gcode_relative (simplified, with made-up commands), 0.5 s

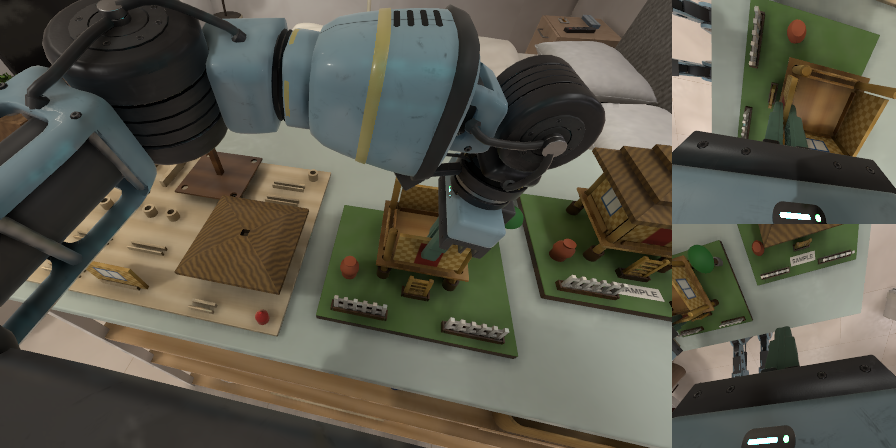R 421 -351 279, 0 -1 -100, -1 -100 1, 0. L 448 -69 123, 0 16 -99, 100 -1 0, 5. Base. Head 11 51. Camera 197 15 459, 61 13 -78, 20 -98 0

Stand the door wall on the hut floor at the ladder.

T1 G91 G1 X0.0 Y0.0 Z0.0 A0.0 B0.0 C0.0 S0.1
T2 G91 G1 X4.6 Y-0.2 Z-1.6 A-0.3 B0.0 C0.0 S0.0
